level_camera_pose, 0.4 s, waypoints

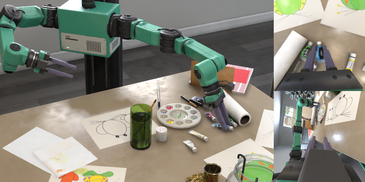R -246 819 1569, 92 37 8, -34 90 -25, 28. L 346 959 1413, 40 88 -25, -54 1 -84, 25. Camera 1736, 1 50 87, 100 -1 0
R438705642592537508466590475028 L586740603540588475446501416025

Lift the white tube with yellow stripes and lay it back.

R438705642592537508466591475028 L574728602536589472438500422025
